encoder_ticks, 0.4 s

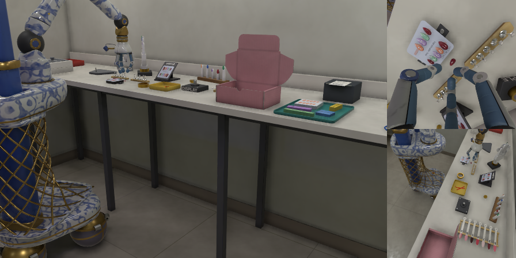R joints 33 31 -2 101 1 48 -20, 447 -261 860, 0 0 -100, 96 -27 0, 23, tips 0 -30 147, 12 6 147, -13 8 146. Torso joints 469. Base. Camera -1387 -1100 1153, 92 23 -30, 24 -97 -1
2421,2395,2029,3203,2064,2595,1825,23,0,-30,147,12,6,147,-13,8,146,469,0,0,2048

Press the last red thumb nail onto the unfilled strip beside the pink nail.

2417,2395,2032,3205,2061,2592,1822,23,0,-31,147,12,6,147,-13,8,147,469,0,0,2048
